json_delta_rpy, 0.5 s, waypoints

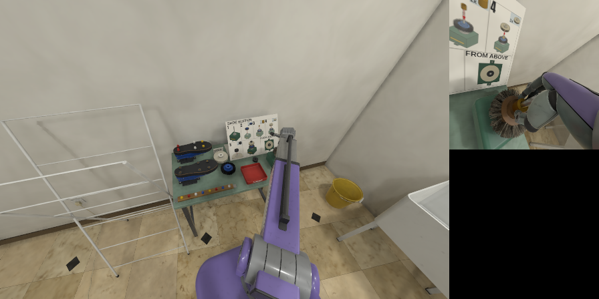R 609 -479 165, 0 0 -100, 56 -83 0, 20, tips 15 28 121, 23 64 122, 6 62 122, -8 31 76, -18 31 67. Base. Camera 33 143 881, 67 -23 -70, -33 -95 0

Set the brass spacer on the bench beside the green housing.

{"arm": {"position": {"x": 0.6, "y": 0.0, "z": 56.3}, "grip": 0.05, "thumb": {"thumb_x": 3.9, "thumb_y": 32.1, "thumb_z": -14.9}, "index": {"index_x": -2.0, "index_y": -13.8, "index_z": -4.5}, "middle": {"middle_x": -1.0, "middle_y": -13.6, "middle_z": -6.5}, "ring": {"ring_x": 0.2, "ring_y": -1.9, "ring_z": -6.9}, "little": {"little_x": 1.7, "little_y": -1.7, "little_z": -6.3}}}
